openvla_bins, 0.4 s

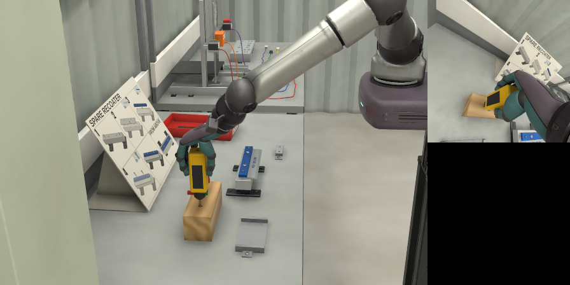R -43 70 1313, 1 91 42, -90 -17 40, 39, tips 2 18 123, 22 69 125, 6 75 126, -13 79 122, -27 68 110. Base. Camera 752, -3 -92 -39

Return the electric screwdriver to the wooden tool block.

128 128 128 128 128 128 230 134 109 129 127 149 128 127 146 128 128 146 128 127 150 125 128 128 128
